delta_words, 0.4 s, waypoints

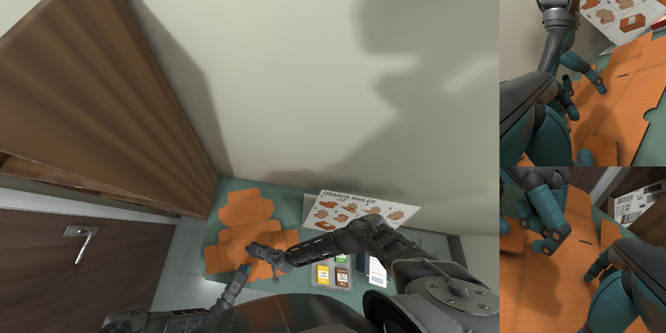R 31 974 -94, 0 100 2, -95 0 30, 54, tips 15 -1 124, 15 93 125, 6 43 74, -10 40 66. L -19 972 -181, 23 90 36, -47 43 -77, 24, tips 15 -20 106, 16 -74 108, 6 -44 75, -10 -40 66. Base. Head -12 69. Camera 1811, 0 93 36, 100 0 0

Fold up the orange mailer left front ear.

R right 1 down 10 away 1 tipaway 0 close 15t503509501i502504500m500500500r500500500 L left 15 up 42 near 2 tipnear 2 tipleft 2 close 1t502500501i500499500m500500500r500500500
